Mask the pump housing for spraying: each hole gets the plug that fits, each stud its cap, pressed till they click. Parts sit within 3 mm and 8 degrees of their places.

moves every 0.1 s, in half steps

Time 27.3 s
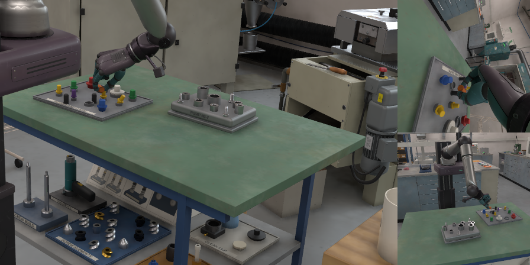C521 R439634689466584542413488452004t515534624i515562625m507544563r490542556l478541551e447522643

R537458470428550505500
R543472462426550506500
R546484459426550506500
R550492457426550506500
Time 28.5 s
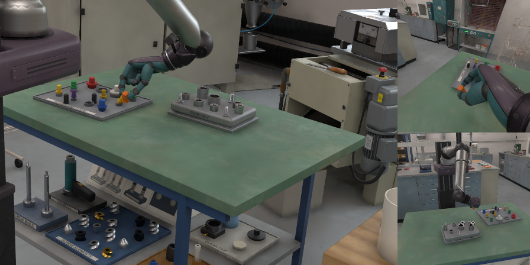C521 R459633669457581461418483555004t515534624i515561625m507545562r490542556l478541551e455535642

R515560489439542504500
R507558496457530503500
R501548497475516501500
R499536498e514536490
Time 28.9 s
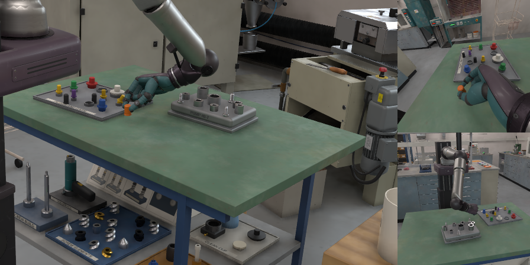C521 R461641667447568449431499572004t515534624i515561625m507545562r490542556l478541551e458547640

R499526498e510528493
hold
R499508498
hold
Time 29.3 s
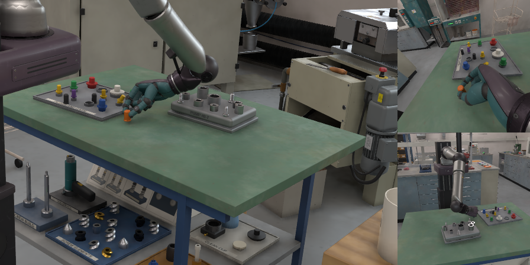C521 R461644667446567449431500573004t515534624i515561625m507545562r490542556l478541551e459550639

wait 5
R501498496
hold
hold
hold
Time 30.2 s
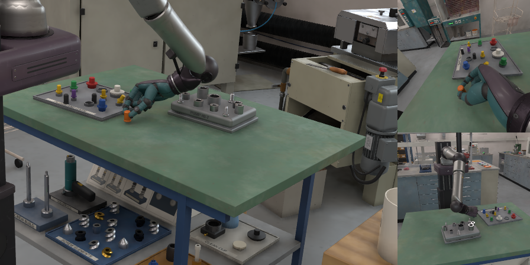C521 R461645667446567449431500573004t515534624i515561625m507545562r490542556l478541551e459550639

hold
R499500498
R499504498500502500500
R499506498
R499508498
R499508498
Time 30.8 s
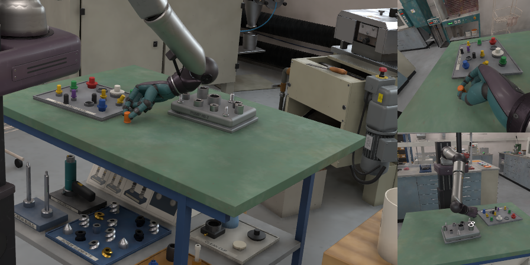C521 R461646667446567449432500573004t515534624i515561625m507545562r490542556l478541551e460551639

R499508498
hold
hold
hold
R499498498
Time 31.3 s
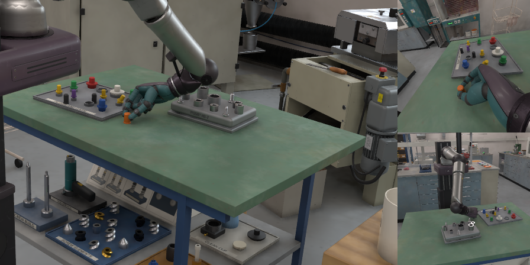C521 R461646667446567449432500573004t515534624i515561625m507545562r490542556l478541551e460552639

hold
hold
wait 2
Rt501508498i501493498
Rt500501500i500499500
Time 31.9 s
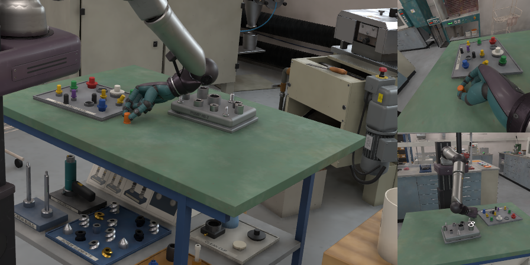C521 R461646667446567449432500573004t515534624i515561625m507545562r490542556l478541551e460551639

Rt500498500i500502500
Rt500497500i500504500
Rt500492500i500507500m500500502r500499502l500499501
Rt500492500i500507500m500499506r500497503l501497503
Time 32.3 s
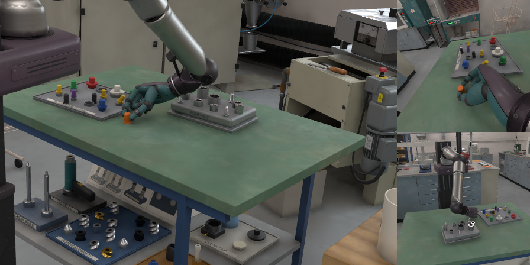C521 R461646667446567449432500573011t515530625i515566625m507545563r490542556l478541551e460551639

Rt500495500i500503500m499500507r500499506l501498505
Rm499500506r500499504
Rm500500506r500500503l500500502
Rm500500502r500500502l500501503
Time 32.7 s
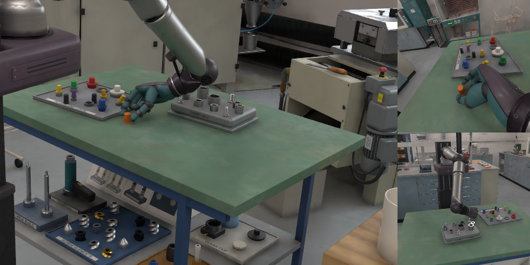C521 R461646667446567449432500573017t515524625i515570625m506544571r491540562l479539556e460551639

Rm500500502r500500502
Rm500500502r500500502l500500503
Rm500500502r500500502
hold
Rr500500502
hold
R499494498
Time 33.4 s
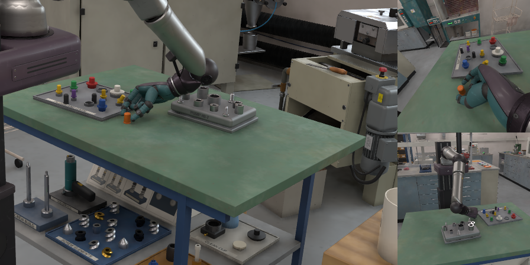C521 R461646667446567449432500573017t515524625i515569625m506544574r491540566l478539559e460551639

R499486498
R499468498
R499454498
R499444498
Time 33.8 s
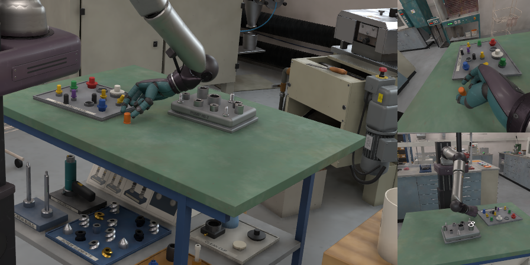C521 R461643667446567449432500573017t515524625i515569625m506544574r491540566l478539559e459548640

R499446498
R501458497
R501472497
hold
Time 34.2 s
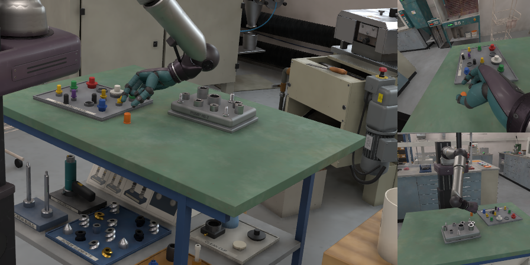C521 R461636667446567449432500573017t515524625i515569625m506544574r491540566l478539559e458542641

R499492498
hold
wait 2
Rt500503500i500499500
R499498496501500497500t500507499i500495499m500500499r500500499l501500499
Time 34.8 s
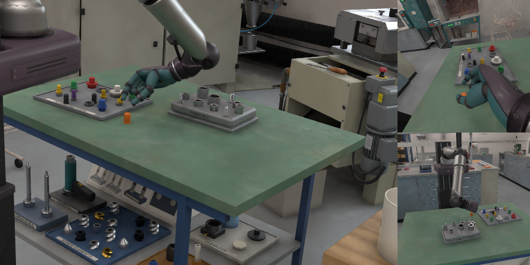C521 R461635667446567449432500573016t515525625i515569625m506544574r491540566l478539559e458541641

R499496496505502494500t500502500i500499500m500500501l501500500
R499494496509506489500t500506499i500495499m500500499
R497492497515510481500t500498500i499500500m500500501r499500500l500500501
R496490495521514473500
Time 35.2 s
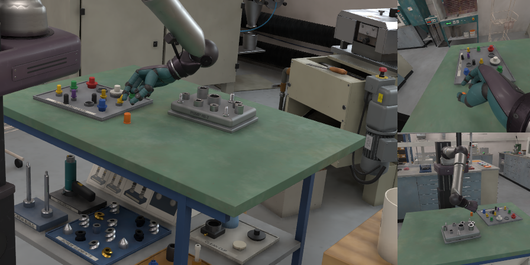C521 R461635667448571453434501575009t515530624i515565625m506544573r490540566l479539559e456537641

R496488493525516467500i500502501
R495492491527518465500
R495496491528518462500
R495500491528518462500
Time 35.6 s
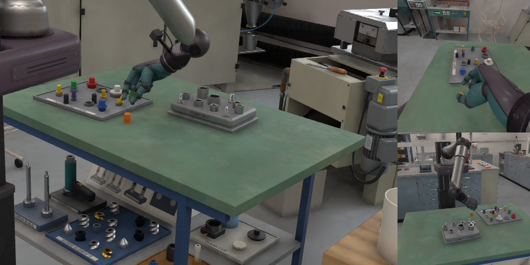C521 R461634667458585468441502581013t515527624i515568626m507543574r490540566l479539560e451523641

R495502491527518460500
R495502491527518460500
R493502492527518460500
R493504492528518462500
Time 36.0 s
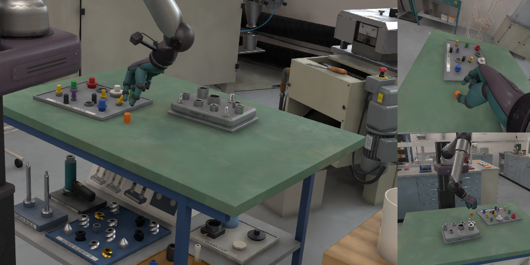C521 R460635667475596485450501587013t515527624i515568626m507544574r490540566l479539560e446512640

R493504492526518463500
R495506491526518463500
R495506491522516468500
R498506492
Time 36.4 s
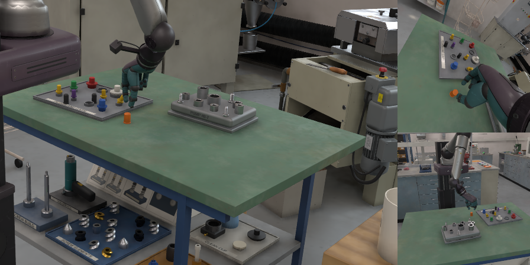C521 R460636667494600500458498591013t515527624i515568626m507544574r490540566l479539560e444505637

R498506494507506489500
hold
hold
R499502498
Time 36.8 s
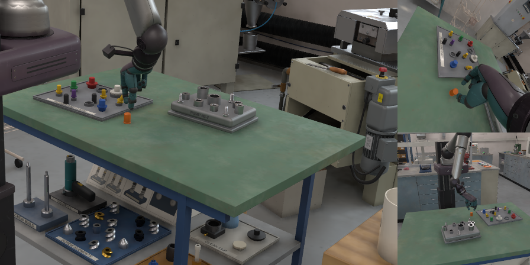C521 R460637667498600503461497592013t515527624i515568626m507544574r490540566l479539560e443505637

hold
hold
hold
hold
R501504496
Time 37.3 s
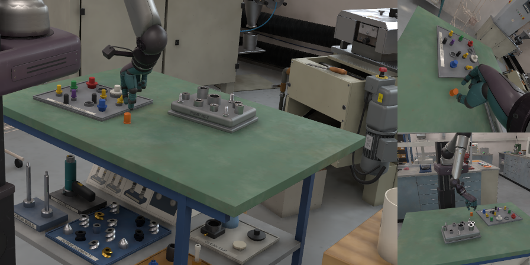C521 R460638667498600503461497592013t515527624i515568626m507544574r490540566l479539560e444505637

R498514494
R498526492
R498536494
R499538496t500505500i500495500
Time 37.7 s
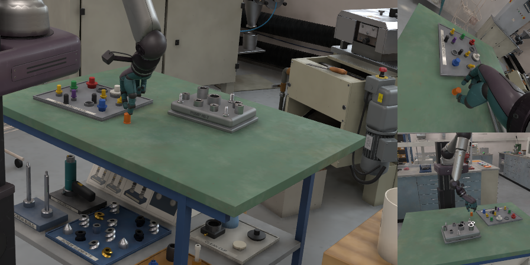C521 R460642666498600503461497592013t515527624i515567626m507544574r490540566l479539560e445508638

R499534498
R499524498t500505500i500494500
Rt500504500i500494500
Rt500499500i500498500
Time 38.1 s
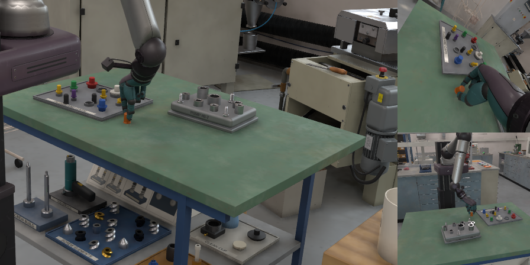C521 R460645667498600503461497592006t515532625i515562626m506544574r490540566l479539560e446512640

Rt501505499i501493498m500500499l500500499
Rt501511496i502487495m500500497r500500497l500500497
Rt502517494i503483493l501500497
Rm500500497r500500497
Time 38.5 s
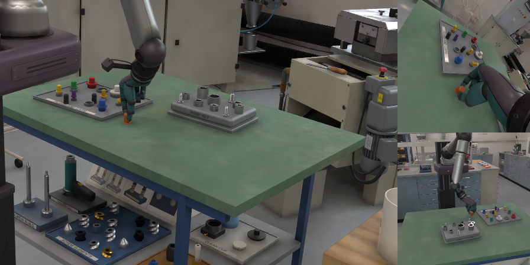C521 R460646666498600503461497592004t515532624i516559625m507544572r490540563l479539557e446512640

Rt502517495i503484494m500500497r500500497l501501498
Rm500500497l501500498
Rm500500497r500500497l500500498
R501492497m500500497r500501497l500500498
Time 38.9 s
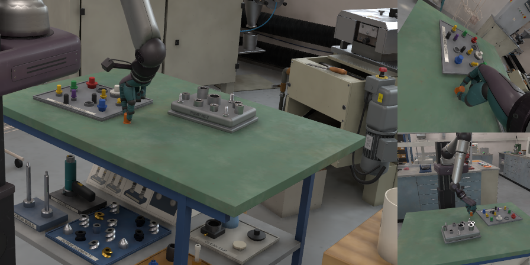C521 R460645666498600503461497592004t515532624i516559625m507544568r490540560l479540554e446512640

R502480499
R506456500m500500497r500501498l500501498
R523438507502504499500
R555432523500510500500m500500497r500501498l500501498
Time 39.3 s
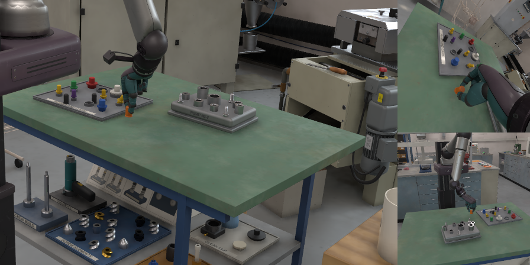C521 R462639667499600503461496592004t515532624i516559625m507544565r490541558l478541552e445508638

R587440538500514500500
R612452549500518500500
R623462554500518500500m500501499r500502499l500501499
R628466555500520500500
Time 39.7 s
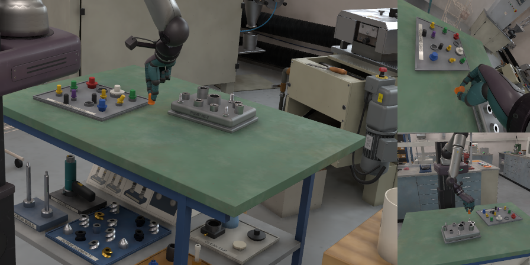C521 R478632675499600503470497595005t515532624i516559625m507545563r490542556l478542551e448505635

R630468556500520500500
R630470556500520500500
R630470556501520497500
R630470556501518497500
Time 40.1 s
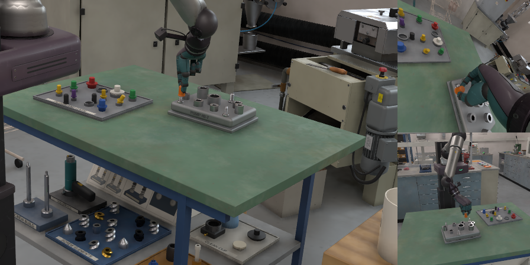C521 R498628683499600503480497598005t515532624i516559625m507545563r490543556l478542550e453510635

R628468557501518497500
R628470555502518499500
R623472554502520499500
R616476550502518499500t504517494
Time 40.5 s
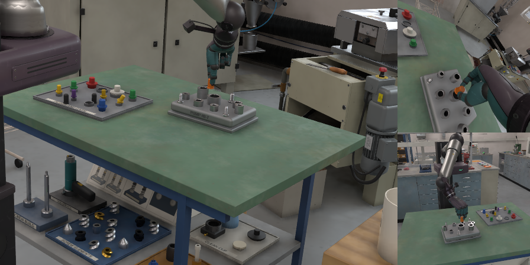C521 R518623692499600503490497599005t515532624i516559625m507545563r490543556l478542550e460518635

R602484544500516500500
R582500535499514498500
R558516526501512497500
R532526515
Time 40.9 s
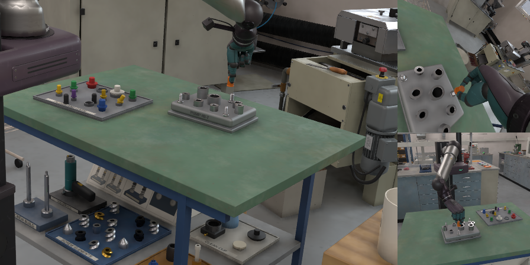C521 R531623697500600503497497600005t516533624i516560625m507545563r490543556l478542550e466529633

R514526506502506499500
R504520501
hold
R499506498
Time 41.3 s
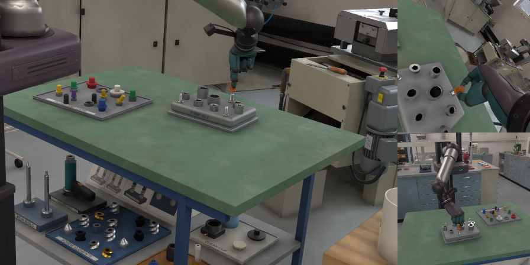C521 R533627698500600503499497600005t516533624i516560625m507545563r490543556l478542550e468533633

hold
hold
hold
Rt501516495
R499500498
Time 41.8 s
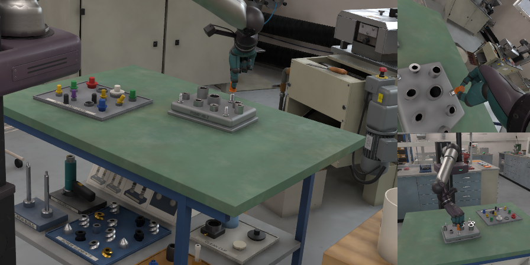C521 R533627698500600503499497600005t516533624i516560625m507545563r490543556l478542550e468534633

R501502497498500501500
R501506497496500501500
R501510497
R499512498
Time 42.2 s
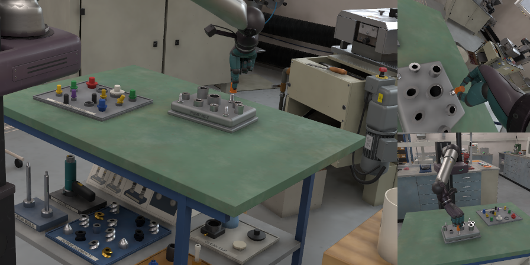C521 R533628698500600502499498600005t515532624i516559625m507545563r490543556l478542550e468535633

R499514498
R499512498
R499512498
hold
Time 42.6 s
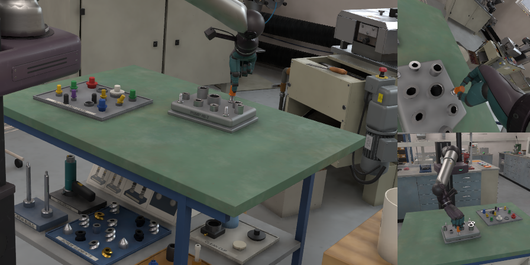C521 R533630698499600502499498600005t515532624i516559625m507545563r490543556l478542550e469537633

hold
R497502499
hold
hold
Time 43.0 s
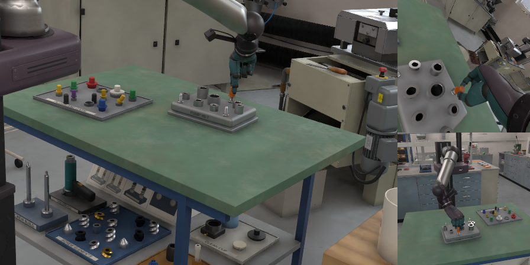C521 R533631698499600502499498600005t515532624i516559625m507545563r490543556l478542550e469538633

hold
Rt502518494i502483493
R499506498t503526490i504475489
R499514498t504527489i505474488
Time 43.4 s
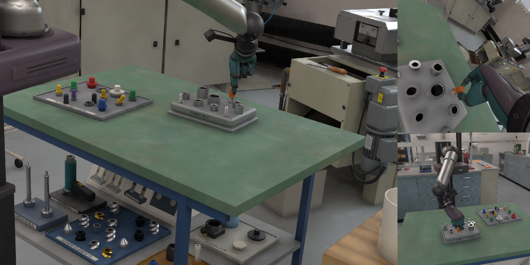C521 R533631698499600502499498600004t514533624i516559625m507545563r490543556l478542550e469538633

R499522498
R499526498
R501526497
R501526497t503527489
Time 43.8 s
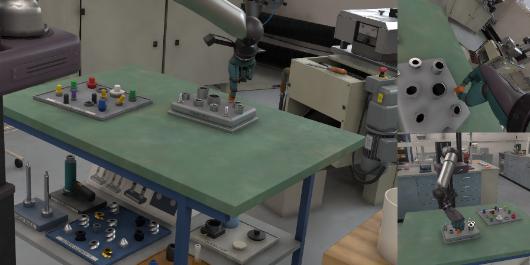C521 R533634698499600502499498600004t515532624i516559625m507545563r490543556l478542550e469541633

R501524497
hold
R501514496
R501504496
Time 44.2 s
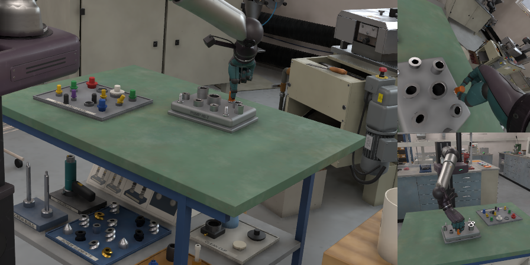C521 R533635698499600502499498600005t515532624i516558624m507545563r490543556l478542550e470542632

R501498496
R501492496
R501490496
hold
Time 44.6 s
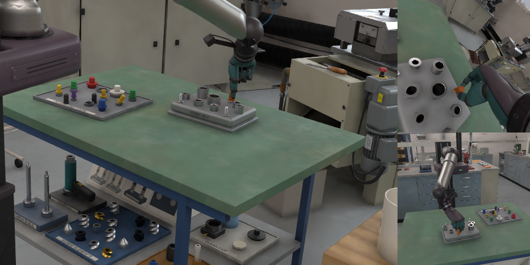C521 R533634698499600502499498600005t515532624i516558624m507545563r490543556l478542550e469541633

hold
hold
R501494497t502517494i503484494
R501496497t500503499i500497499
R501498497t500498500i500501500
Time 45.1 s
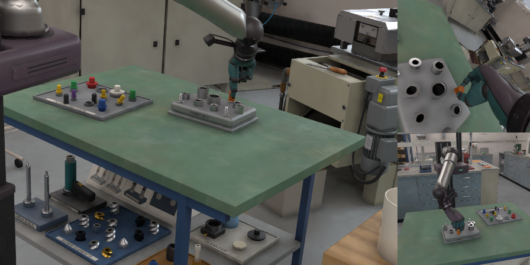C521 R533634698499600502499498600006t515531624i516560625m507545563r490543556l478542550e469540633

Rt500496500i500503500
Rt500496500i500504500
R499500496
Rt500498500m500500502r500499502l500499501
